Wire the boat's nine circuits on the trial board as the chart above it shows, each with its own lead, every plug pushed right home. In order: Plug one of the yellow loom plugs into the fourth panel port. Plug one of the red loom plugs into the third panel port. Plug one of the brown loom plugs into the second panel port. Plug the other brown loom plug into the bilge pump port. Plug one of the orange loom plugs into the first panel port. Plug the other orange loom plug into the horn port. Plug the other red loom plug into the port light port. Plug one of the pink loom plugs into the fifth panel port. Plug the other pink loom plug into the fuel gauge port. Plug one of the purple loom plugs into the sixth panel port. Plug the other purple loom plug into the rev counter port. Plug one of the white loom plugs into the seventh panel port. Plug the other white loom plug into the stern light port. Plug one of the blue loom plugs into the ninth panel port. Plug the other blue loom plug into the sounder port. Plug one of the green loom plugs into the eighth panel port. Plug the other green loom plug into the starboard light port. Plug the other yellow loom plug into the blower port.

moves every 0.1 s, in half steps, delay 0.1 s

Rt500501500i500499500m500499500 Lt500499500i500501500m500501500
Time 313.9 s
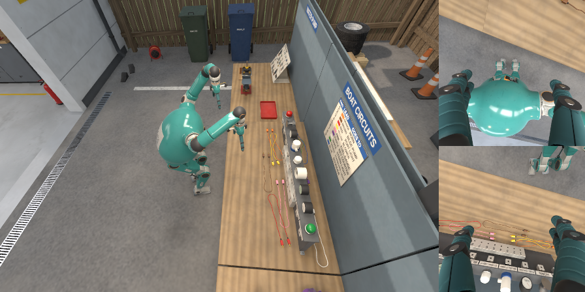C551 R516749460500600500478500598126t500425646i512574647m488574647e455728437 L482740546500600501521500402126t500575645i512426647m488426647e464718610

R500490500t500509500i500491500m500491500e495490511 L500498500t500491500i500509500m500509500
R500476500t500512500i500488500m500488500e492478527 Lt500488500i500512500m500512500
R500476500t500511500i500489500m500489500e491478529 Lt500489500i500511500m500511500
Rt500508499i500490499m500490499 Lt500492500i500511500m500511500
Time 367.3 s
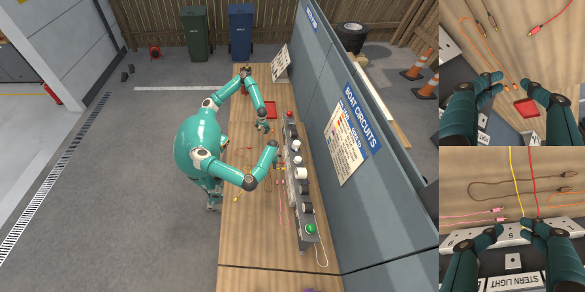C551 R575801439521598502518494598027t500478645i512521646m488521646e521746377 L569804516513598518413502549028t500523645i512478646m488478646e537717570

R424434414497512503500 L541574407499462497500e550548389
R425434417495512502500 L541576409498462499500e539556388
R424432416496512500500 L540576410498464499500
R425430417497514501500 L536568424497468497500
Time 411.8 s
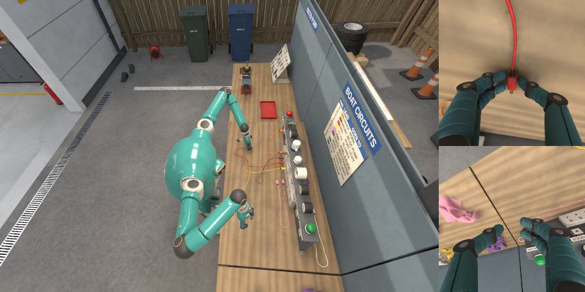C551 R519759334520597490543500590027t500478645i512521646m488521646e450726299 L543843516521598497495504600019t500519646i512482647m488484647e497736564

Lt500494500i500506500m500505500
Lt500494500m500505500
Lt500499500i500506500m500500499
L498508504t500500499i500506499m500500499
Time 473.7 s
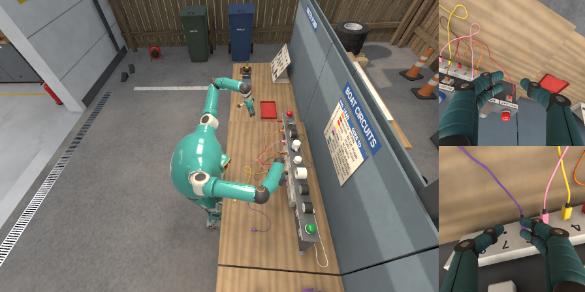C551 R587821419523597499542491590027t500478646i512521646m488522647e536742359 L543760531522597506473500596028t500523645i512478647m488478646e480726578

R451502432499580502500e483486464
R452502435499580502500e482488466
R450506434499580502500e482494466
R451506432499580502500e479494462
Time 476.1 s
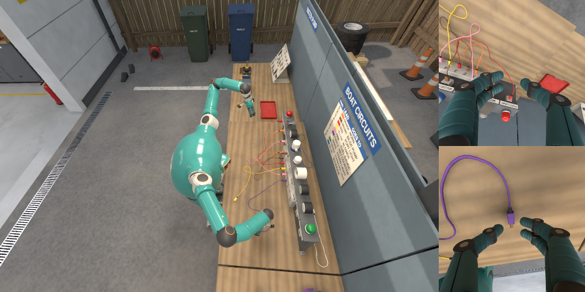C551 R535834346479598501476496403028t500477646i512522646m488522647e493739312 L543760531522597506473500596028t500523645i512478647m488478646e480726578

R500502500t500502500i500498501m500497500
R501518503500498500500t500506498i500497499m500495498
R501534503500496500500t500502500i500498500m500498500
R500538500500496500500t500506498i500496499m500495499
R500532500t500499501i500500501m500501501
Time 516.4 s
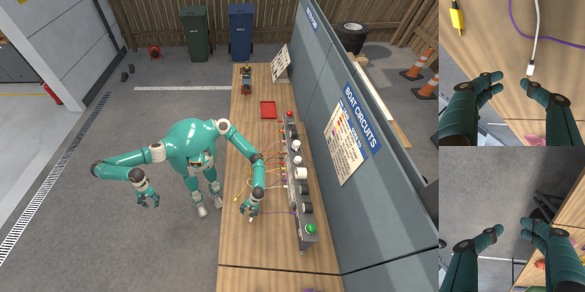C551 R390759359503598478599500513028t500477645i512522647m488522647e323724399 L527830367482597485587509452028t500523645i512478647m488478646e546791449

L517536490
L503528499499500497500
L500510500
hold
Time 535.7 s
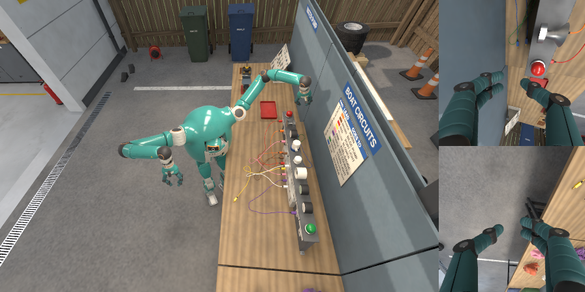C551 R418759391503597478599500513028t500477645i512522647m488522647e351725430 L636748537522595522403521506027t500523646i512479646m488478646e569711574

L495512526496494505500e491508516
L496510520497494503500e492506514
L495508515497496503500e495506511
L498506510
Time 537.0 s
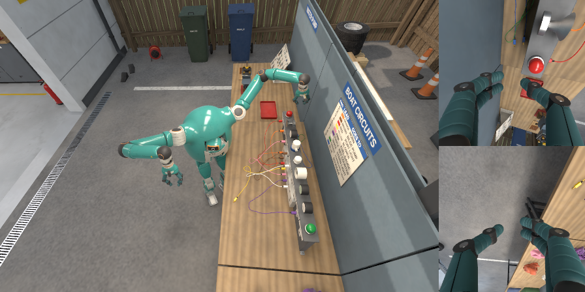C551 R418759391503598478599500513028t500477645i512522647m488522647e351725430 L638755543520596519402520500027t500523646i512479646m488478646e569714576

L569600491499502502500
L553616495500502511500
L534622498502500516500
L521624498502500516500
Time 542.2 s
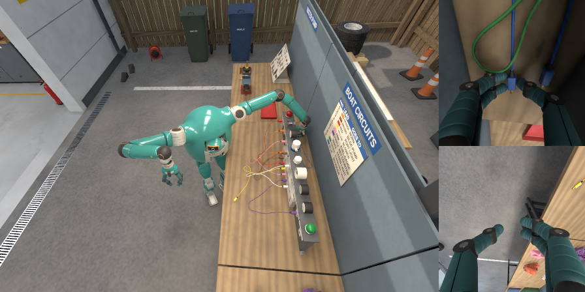C551 R418759391503598478599500513028t500477645i512522647m488522647e351725430 L651844542502598521400502501012t500515646i512485647m488486647e594741554

Lt500499500i500502500m500501500
Lt500488495i500510497m500509497
Lt500477488i500518492m500517492
Lt500470483i500524489m500523489
hold
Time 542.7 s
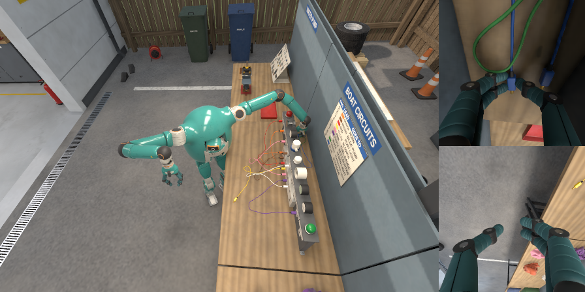C551 R418759391503598478599500513028t500477645i512522647m488522647e351725430 L651844542502598521400502501009t500513645i512486646m488487647e594741554

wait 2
L496506498t500473484
L496502498
L496484498
L496460498
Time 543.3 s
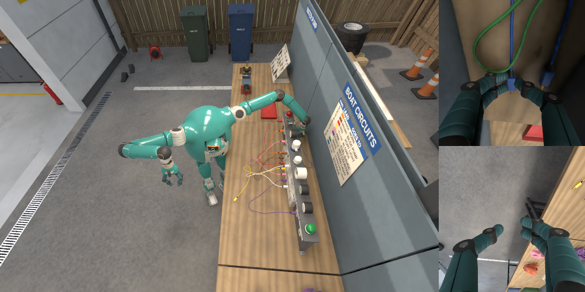C551 R418759391503598478599500513028t500477645i512522647m488522647e351725430 L650844542502598521400501501008t500512645i512486646m488487647e594741555

L502428501t500478489i500519492m500519492
L502406501t500480490i500517493m500516493
L504388500
L507378499500500500500
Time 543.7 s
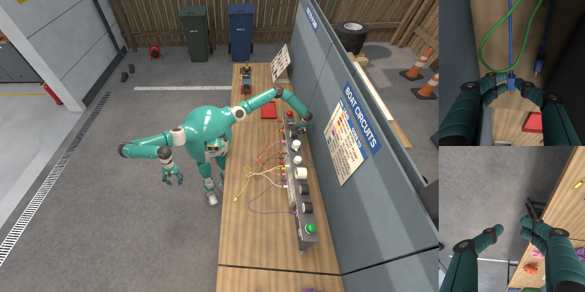C551 R418759391503597478599500513028t500477645i512522647m488522647e351725430 L651827542502598521400502501009t500512645i512486647m488487647e590732559

L506376501500500496500t500477488i500519492m500519492
L504374500500500491500t500475486i500522490m500521490e470468533
L501372498499500488500t500473484i500524489m500523489
L498374499498500486500
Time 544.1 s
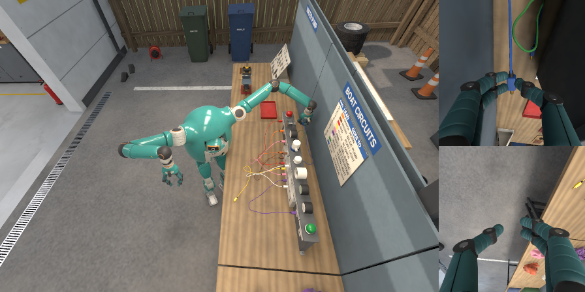C551 R418759391503598478599500513028t500477645i512522647m488522647e351725430 L652800541507598520400507501008t500512645i512486646m488487647e583724566

L492376503498500484500
L484376502499500482500
L480376496500504476500t500475486i500521490m500521490
L482372487502510470500t500473484i500523489m500523489
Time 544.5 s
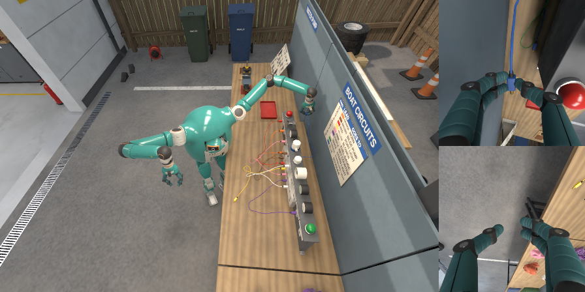C551 R418759391503598478599500513028t500477645i512522647m488522647e351725430 L650772542520596519402520502008t500512645i512486646m488487647e574717573

L485372476507518464500t500475486i500522490m500521490e467482525
L489372465510526458500t500479489i500518492m500517492
L492374459511530457500
L492374459512530457500t500476487i500520491m500520491
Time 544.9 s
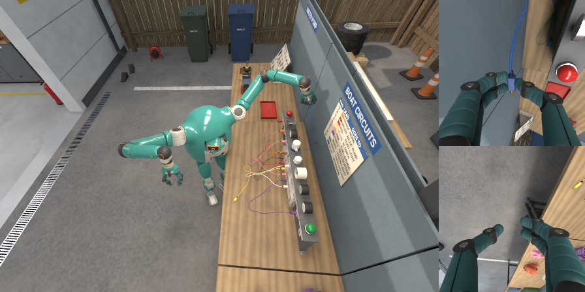C551 R418759391503597478599500513028t500477645i512522647m488522647e351725430 L648744536549585518413547518008t500512645i512486647m488487647e567713577

L491372461513530456500t500474486i500523490m500522490
L492372459511532455500t500473484i500524489m500523489e499506506
L492372459508530453500e506514505
L494374460506528452500e513516501
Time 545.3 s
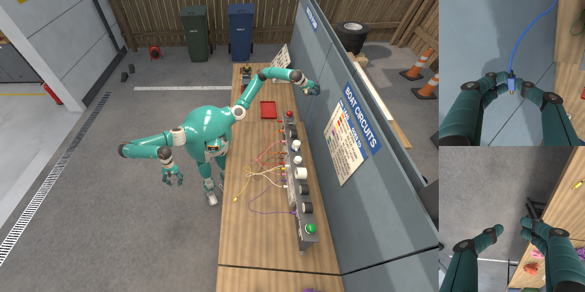C551 R418759391503598478599500513028t500477645i512522647m488522647e351725430 L647715527577563510439569540008t500512645i512486647m488487646e566713578

L493372462502528451500e516518498
L493374462499528449500e513514499
L493374462495526447500
L494372460489526447500
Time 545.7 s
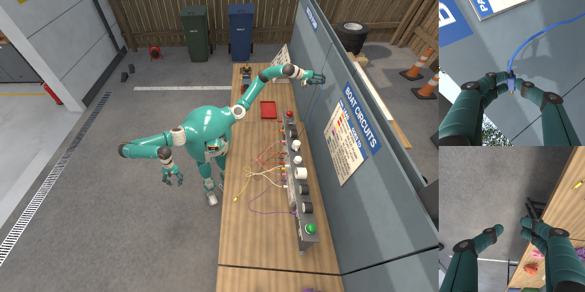C551 R418759391503597478599500513028t500477645i512522647m488522647e351725430 L646687518595530493477584550008t500512645i512486647m488487646e569715578

L494378460484524447500
L495380463481524445500
L495382463478524446500
L497386463475524447500
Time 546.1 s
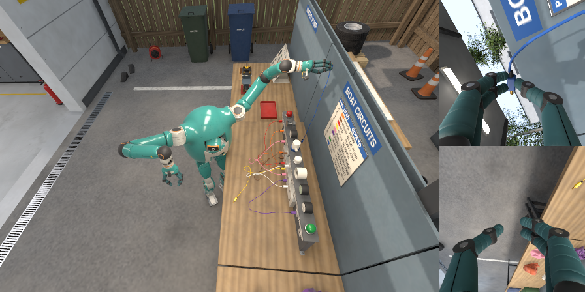C551 R418759391503598478599500513028t500477645i512522647m488522647e351725430 L645659510596489475520590540008t500512645i512486647m488487646e573718575

L497388463473524448500
L497390463471524448500
L497388462471524448500
L497388462470524449500
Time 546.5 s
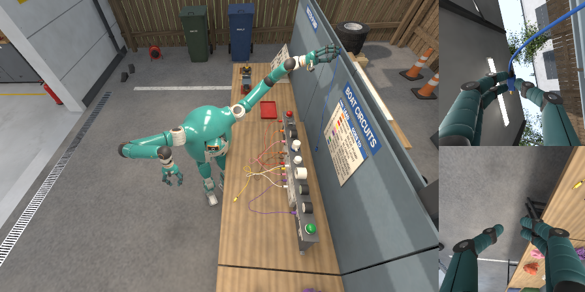C551 R418759391503598478599500513028t500477645i512522647m488522647e351725430 L643633502579449466558580516008t500512645i512486647m488487647e584722564

L502398466473522453500
L504406467474520456500
L503422473479516464500
L501444478485512474500
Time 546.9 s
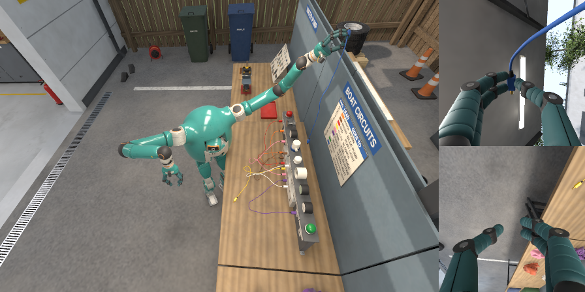C551 R418759391503598478599500513028t500477645i512522647m488522647e351725430 L642611495552421468582557492008t500512645i512486647m488487647e594724539

L499468488489506484500
L501490494
hold
hold
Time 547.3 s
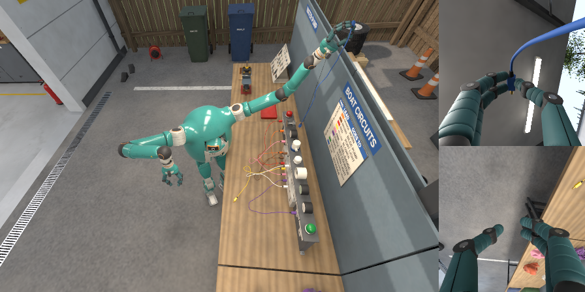C551 R418759391503598478599500513028t500477645i512522647m488522647e351725430 L642605493543415470586548486008t500512645i512486647m488487647e594723532

hold
hold
hold
hold
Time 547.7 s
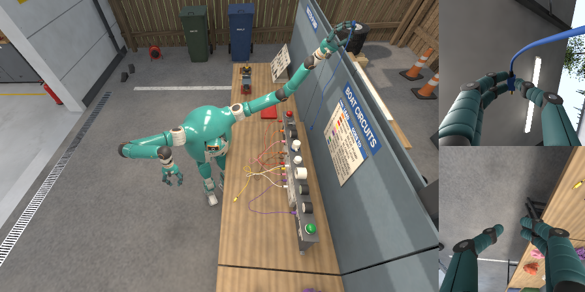C551 R418759391503598478599500513028t500477645i512522647m488522647e351725430 L642605493543415471586548486008t500512645i512486647m488487647e594723532

hold
hold
hold
B501499500
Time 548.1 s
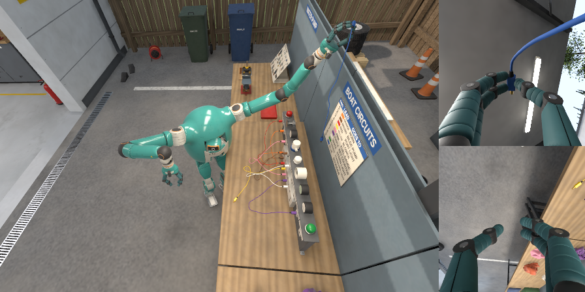C551 R418759391503598478599500513028t500477645i512522647m488522647e351725430 L642605493543415471586548486008t500512645i512486647m488487647e594723532

B508495500
B519488500
B530480500
B539474500
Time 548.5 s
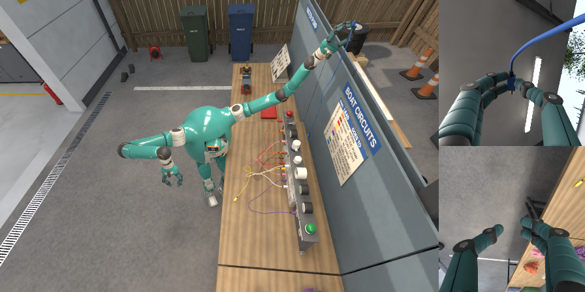C551 R418758386503597477599500513028t500477645i512522647m488522647e350725422 L641605489543414471586548485008t500512645i512486647m488487647e593723524

Lt500474485 B546470500
Lt500479490i500519492m500518492 B549468500
Lt500481491i500518493m500517493 B549468500
B545470500
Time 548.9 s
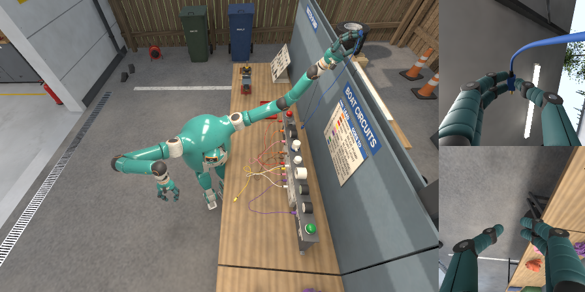C551 R415759361503598478599500513028t500477645i512522647m488522647e348725397 L639605462543415470586548486008t500512645i512486647m488487647e590723499

B539474500
B529481501
B519488501
B508495500
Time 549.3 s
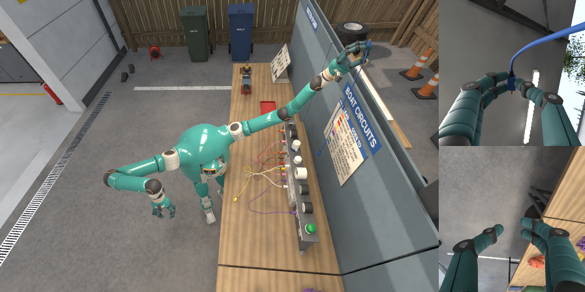C551 R413759341503598478599500513028t500477645i512522647m488522647e346725381 L636605443543415470586548486009t500512645i512486647m488487647e589723483

hold
hold
hold
hold
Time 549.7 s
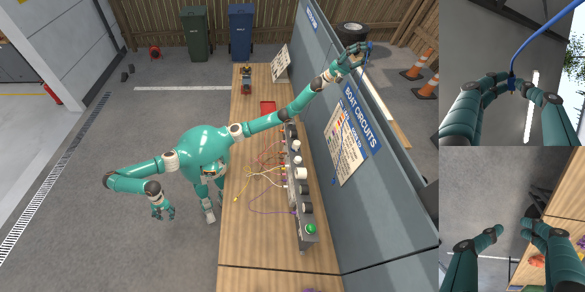C551 R413759342503597478599500513028t500477645i512522647m488522647e346725381 L637605444543414471586548486009t500512645i512486647m488487647e589723483

hold
hold
hold
hold
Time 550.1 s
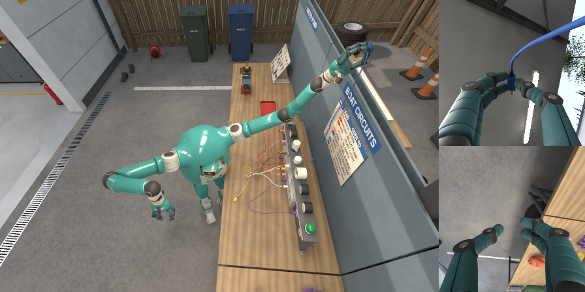C551 R413759341503598478599500513028t500477645i512522647m488522647e346725380 L637605443543415471586548486009t500512645i512486647m488487647e589723483

hold
L465500465511508509500
L429502429522516519500
L405504409529522524500t500478489i500520491m500519492
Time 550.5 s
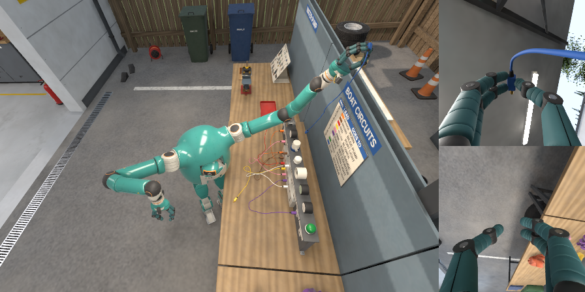C551 R413759341503598478599500513028t500477645i512522647m488522647e346725380 L632605438545418465584553485009t500512645i512486647m488487647e588720485

L393506396534524526500t500475486i500522489m500521490
L391504390536526527500t500473484i500524488m500523489
L388504387538526528500
L387508389535526529500t500475486i500522490m500521490
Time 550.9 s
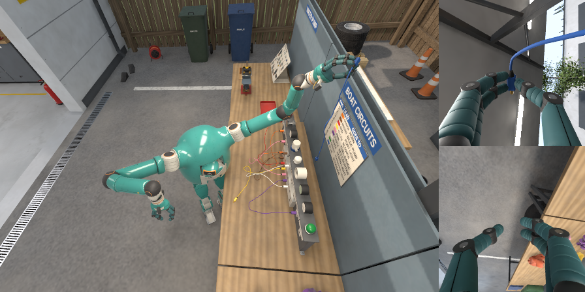C551 R413759341503598478599500513028t500477645i512522647m488522647e346725380 L609606415551440438569571487008t500512645i512486647m488487647e583710475

L381516388534524528500t500474486m500522490e451438428
L384534387528518526500t500475487m500521490e454452436
L386554386524514524500t500478488i500520491m500519491
L388576387520510524500t500481491i500517493m500517493
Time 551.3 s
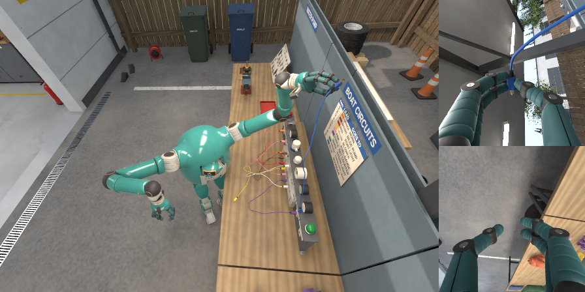C551 R413759341503598478599500513028t500477645i512522647m488522647e346725380 L584612390549466420552586496008t500512645i512486647m488487647e574700460

L389592390514504522500
L389600390513502519500e471506428
L391602390512502518500t500478488i500520491m500519491e464506427
L392604393512502518500t500475486i500522490m500521490e455506423
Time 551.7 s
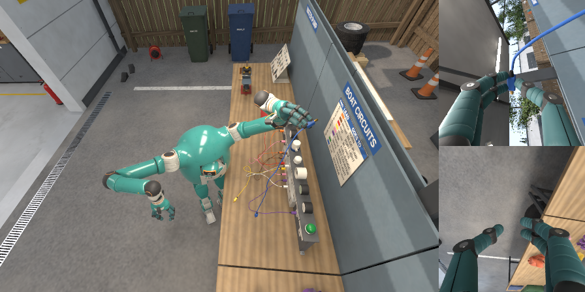C551 R413759341503597478599500513028t500477645i512522647m488522647e346725380 L560633366550483415538593504009t500513645i512486647m488487647e567701444

L398612395515502520500t500476487i500521490m500520491e452512422
L419620422523506517500t500480491i500517493m500516493e470522441
L450630456531510514500e499532467
L484632491537514510500t500479490i500519492m500518493e530538496
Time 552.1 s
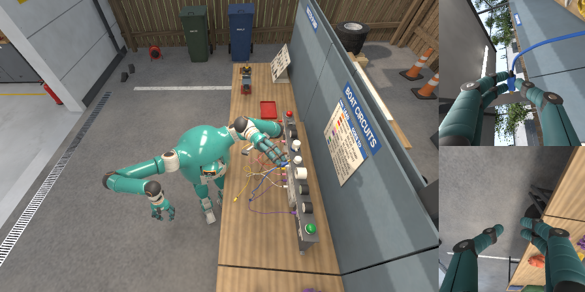C551 R413759341503598478599500513028t500477645i512522647m488522647e346725380 L540659346549502413526595516009t500513645i512486647m488487647e562705431

L507626518541516507500t500476487i500521490m500520491
L520626529544518504500t500474485i500523489m500522490
L522624529544518504500t500472484m500523489
L522624529543518506500
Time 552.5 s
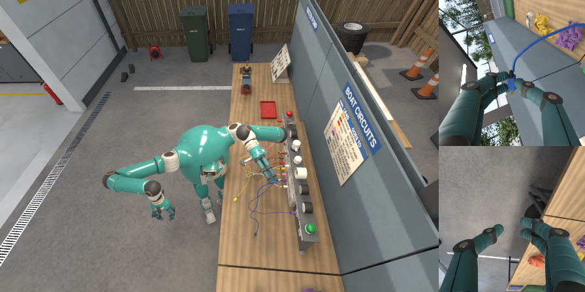C551 R413759341503598478599500513028t500477645i512522647m488522647e346725380 L541687350537530412525588541008t500512645i512486647m488487647e572715435

L522624529543516506500
L522622529542516503500
L523624532542514503500e536542531
L527624534540512504500
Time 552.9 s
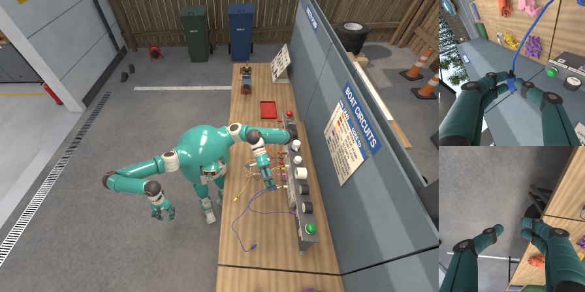C551 R413759341503598478599500513028t500477645i512522647m488522647e346725380 L546715357525557422528573563008t500512645i512486647m488487647e581725441

L528620536537510505500
L529622539535508505500t500475486i500522489m500521490
L530618540533504504500t500474485i500523489
L535618544531500503500t500473485i500524489m500523489
